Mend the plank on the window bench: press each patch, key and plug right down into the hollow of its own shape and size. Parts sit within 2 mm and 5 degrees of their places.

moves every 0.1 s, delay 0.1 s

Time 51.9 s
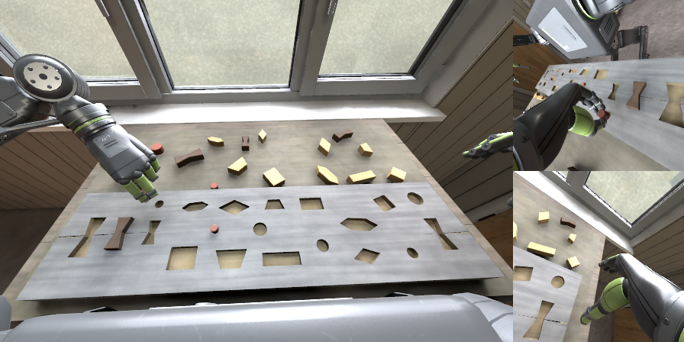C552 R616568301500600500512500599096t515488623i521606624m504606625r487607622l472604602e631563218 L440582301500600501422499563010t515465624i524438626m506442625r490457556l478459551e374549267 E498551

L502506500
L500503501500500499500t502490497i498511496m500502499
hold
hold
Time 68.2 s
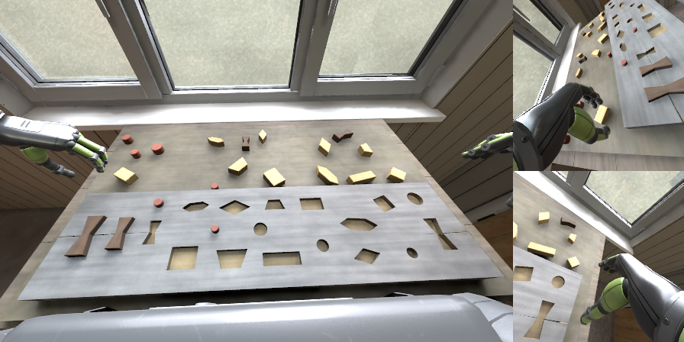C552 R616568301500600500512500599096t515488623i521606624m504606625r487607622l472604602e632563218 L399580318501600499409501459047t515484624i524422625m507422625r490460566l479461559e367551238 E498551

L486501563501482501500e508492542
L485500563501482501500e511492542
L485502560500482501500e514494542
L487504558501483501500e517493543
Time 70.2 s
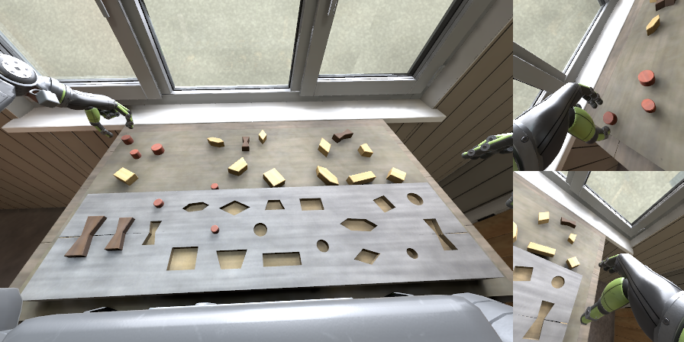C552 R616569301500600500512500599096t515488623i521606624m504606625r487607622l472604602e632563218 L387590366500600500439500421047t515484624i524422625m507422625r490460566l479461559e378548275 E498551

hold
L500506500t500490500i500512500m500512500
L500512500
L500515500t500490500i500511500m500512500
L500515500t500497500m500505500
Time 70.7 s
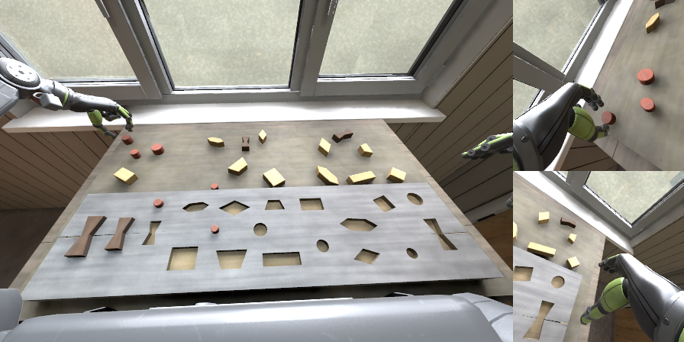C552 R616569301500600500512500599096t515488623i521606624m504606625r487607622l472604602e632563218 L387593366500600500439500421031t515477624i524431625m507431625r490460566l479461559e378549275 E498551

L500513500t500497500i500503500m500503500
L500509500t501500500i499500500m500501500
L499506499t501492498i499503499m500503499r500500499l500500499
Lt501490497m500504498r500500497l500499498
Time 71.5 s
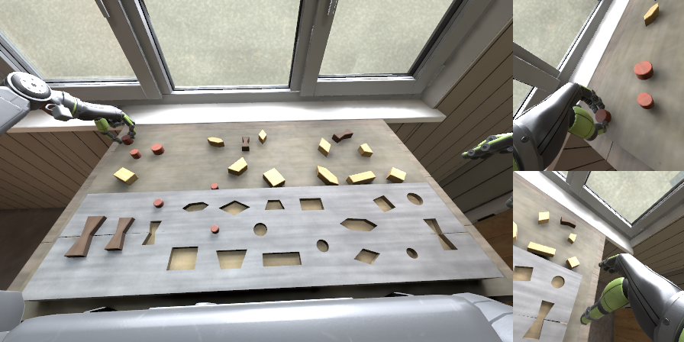C552 R616569301500600500512500599096t515488623i521606624m504606625r487607622l472604602e631563218 L387599366500600500439500420022t515473624i524435625m506436625r490460563l479461557e378552275 E498551

L500500500t501486497r500499498l500499498
L500495500t501484496i499507498m500508497r500499498
L500488500
L501476500t501482495i499508498m499509497r500499498l500499498
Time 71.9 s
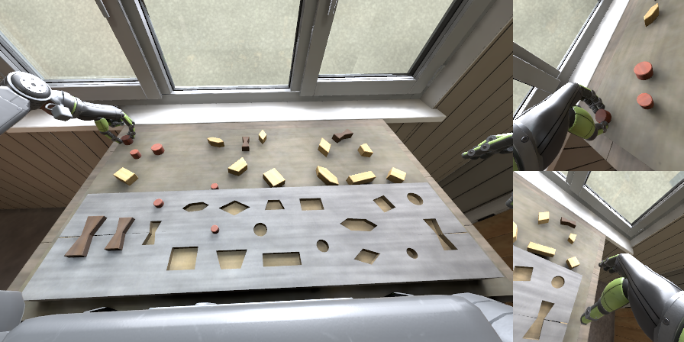C552 R616569301500600500512500599096t515488623i521606624m504606625r487607622l472604602e632563218 L387598366500600500439500420022t515473624i524436625m506436625r490459560l479460554e378551275 E498551

L504467498500501500500
L514464490500503500500t501480494i499509497m499510496r499499498l500499498
L525468482500506500500
L535479474500508500500
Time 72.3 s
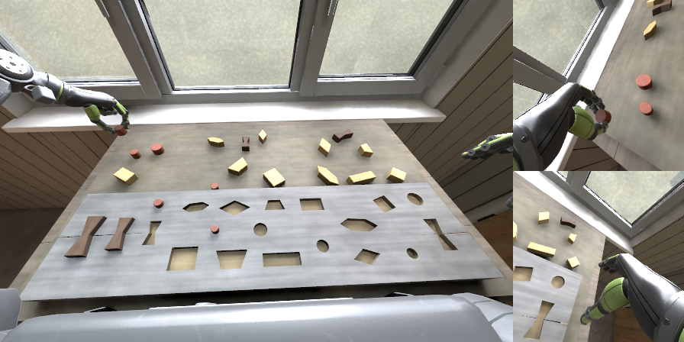C552 R616569301500600500512500599096t515488623i521606624m504606625r487607622l472604602e632563217 L390586364500600500438500422022t514473624i524436625m506436625r490458558l478459552e377547273 E498551

L543490469499510500500r500499498
L548496466499511499500e492497482
L550499465500511499500
L550500465500511500500
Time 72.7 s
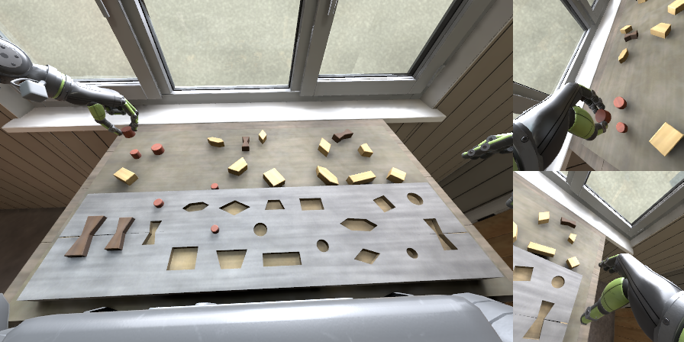C552 R616568301500600500512500599096t515488623i521606624m504606625r487607622l472604602e632563218 L408579352500600500427500432021t514473624i524436625m506436625r490457556l478459551e374546266 E498551

L550501465499512500500
L550501465499512499500
L550501466500511499500
L550501466500511499500
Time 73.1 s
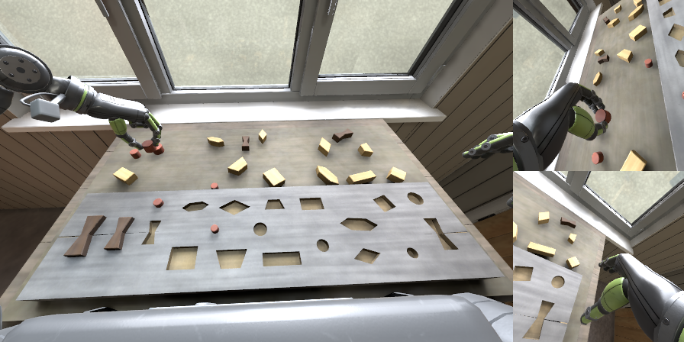C552 R616568301500600500512500599096t515488623i521606624m504606625r487607622l472604602e632563218 L430579336499600500416499445021t514473624i524436625m506437625r490457556l478459551e372546262 E498551

L550500465499512499500e504493508
L549500466499512499500
L549500466499511499500
L549501465500511499500
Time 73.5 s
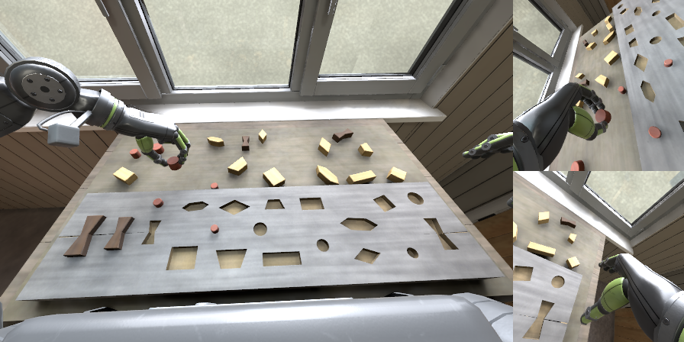C552 R616568301500600500512500599096t515488623i521606624m504606625r487607622l472604602e632563218 L452580321500600501408500461021t514473624i524436625m506437625r490457556l478459551e373544265 E498551

L549501465500511500500
L549500466499511500500
L549500467499511499500e525486534
L548501467500511499500e529482534
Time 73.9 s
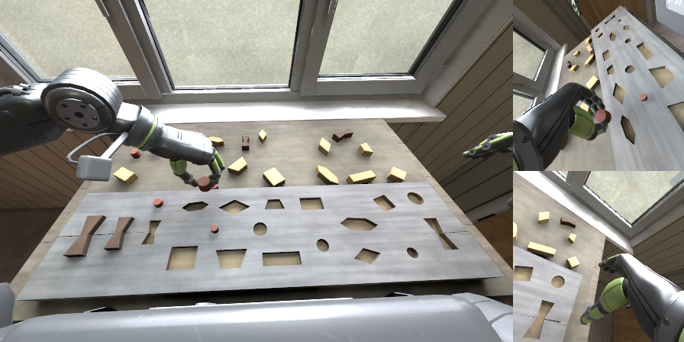C552 R616568301500600500512500599096t515488623i521606624m504606625r487607622l472604602e631563218 L474580305499600500403499477021t514473624i524436625m506437625r490457556l478459551e380540277 E498551

L546501467500511499500
L542502470500510499500
L536504474500508499500
L526507481500506499500
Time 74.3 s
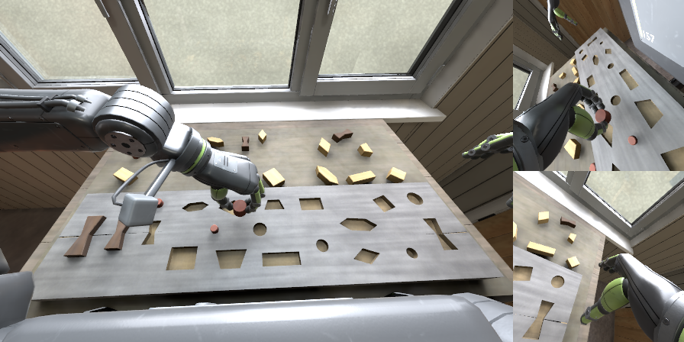C552 R616568301500600500512500599096t515488623i521606624m504606625r487607622l472604602e631563218 L495581290500600500400500493021t514473624i524436625m506437625r490457556l478459551e395533292 E498551

L515509488500504499500
L506508495
L501506499
hold
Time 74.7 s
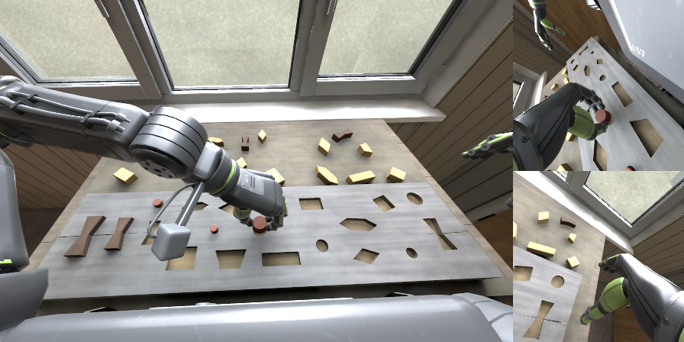C552 R615568301500600500512500599096t515488623i521606624m504606625r487607622l472604602e631563218 L503584284500600500400500499021t514473624i524436625m506437625r490457556l478459551e404532299 E498551

L499501501
hold
hold
hold
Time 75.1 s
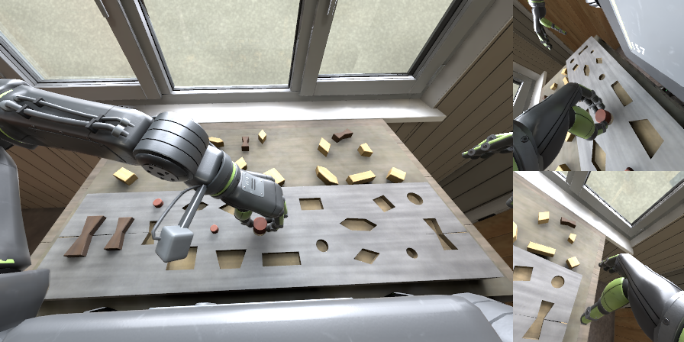C552 R616568301500600500512500599096t515488623i521606624m504606625r487607622l472604602e631563218 L503586284501600500400501499021t514473624i524436625m506437625r490457556l478459551e404533299 E498551

hold
hold
L498499501
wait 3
L499503500501500499500
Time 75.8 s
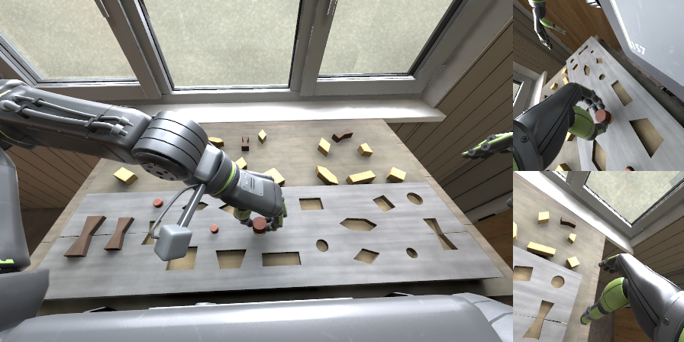C552 R616568301500600500512500599096t515488623i521606624m504606625r487607622l472604602e631563218 L503585285501600500400501499021t514473624i524436625m506437625r490457556l478459551e403533299 E498551

L500506500
L499506500
L499505500500502500500
L499503501500508499500
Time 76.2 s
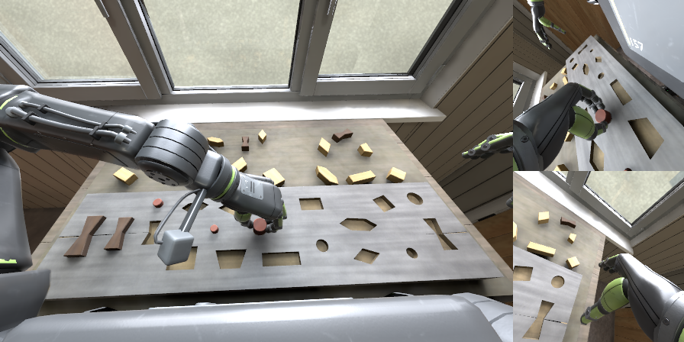C552 R616568301500600500512500599096t515488623i521606624m504606625r487607622l472604602e631563218 L503588284501600501400501499021t514473624i524436625m506437625r490457556l478459551e403534299 E498551

L499502501500515499500
L499501500500518500500
L499501500500519500500
L499501501500519500500e506508505
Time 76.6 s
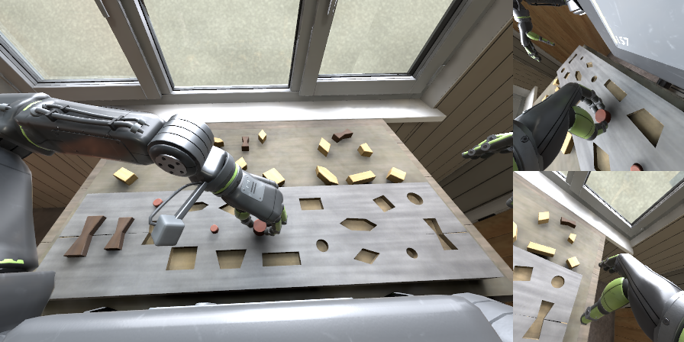C552 R616568301500600500512500599096t515488623i521606624m504606625r487607622l472604602e631563218 L503589285502600501402502522021t514473624i524436625m506437625r490457556l478459551e404539300 E498551

L498502501500518500500
L498502500500514500500
L499502500500510500500
hold
